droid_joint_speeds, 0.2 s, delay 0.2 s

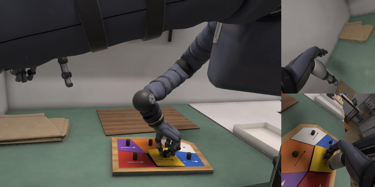R joints 34 40 -84 111 64 -101 -127, 235 -195 46, 7 -3 -100, -93 -38 -5, 8, tips 15 35 123, 24 58 125, 6 58 125, -10 43 56, -22 42 50. L joints 69 33 -71 120 41 -98 75, 504 76 329, 0 0 -100, -100 0 0, 96, tips 15 12 123, 21 -106 124, 4 -106 125, -13 -107 122, -28 -104 102. Torso joints 796. Base. Camera 143 520 456, 26 -93 -27, -96 -29 7

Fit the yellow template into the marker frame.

[0.02, -0.06, 0.02, -0.20, 0.15, -0.02, -0.16, 1.00, 0.000, 0.000, 0.000, 0.000, 0.000, 0.000, 0.000, 0.000, 0.000, 0.000, 0.000, 0.000, 0.000, 0.000, 0.000, 0.00, 0.00, 0.00, 0.01, 0.00, -0.01, 0.01, 0.00, 0.000, 0.000, 0.000, 0.000, 0.000, 0.000, 0.000, 0.000, 0.000, 0.000, 0.000, 0.000, 0.000, 0.000, 0.000, 0.000, 0.000, 0.000, 0.00]
